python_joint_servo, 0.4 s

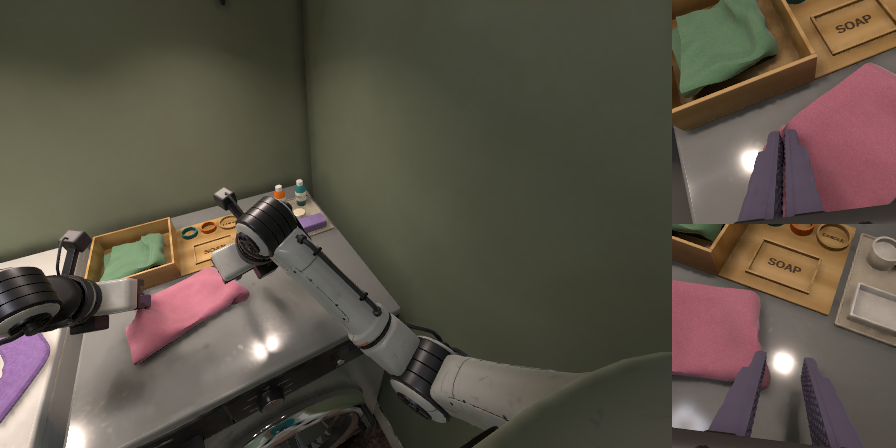R joints 32 -1 -28 100 5 -95 17, 578 -50 77, 56 14 -82, 24 -97 0, 36. L joints 90 39 -110 95 -124 47 -120, 617 159 45, 56 -15 -82, -25 -97 0, 4. Torso joints 396. Head -27 40. Camera 146 -39 524, 68 -35 -64, -46 -89 0
right.servo_j([0.562, -0.023, -0.490, 1.748, 0.083, -1.662, 0.302])
right.gripper.move(0.036)
left.servo_j([1.566, 0.679, -1.924, 1.663, -2.166, 0.818, -2.098])
left.gripper.move(0.004)
torso.move(0.396)
head.move(-0.473, 0.698)

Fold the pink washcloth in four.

right.servo_j([0.567, -0.035, -0.502, 1.731, 0.083, -1.652, 0.300])
left.servo_j([1.578, 0.742, -1.936, 1.682, -2.152, 0.801, -2.131])
left.gripper.move(0.003)
head.move(-0.471, 0.696)
